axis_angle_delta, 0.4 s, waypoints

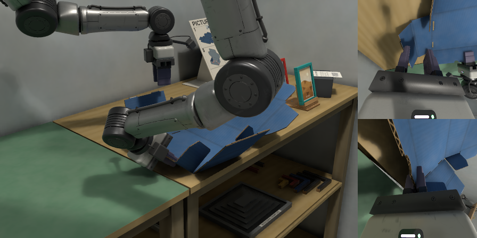R 234 -155 27, 59 -43 -68, 55 -40 73, 3. L 482 -59 157, 0 0 -100, -83 -56 0, 34. Base. Camera -616 -434 488, 89 26 -37, 28 -96 -2

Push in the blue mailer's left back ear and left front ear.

right position: 0.5 -0.4 0.4; rotation: 0.62 0.79 0.00 13.9; gripper: 0.0
left position: -0.1 -2.1 0.4; rotation: -0.03 -0.01 -1.00 17.3
base: 0.0 0.0 0.0
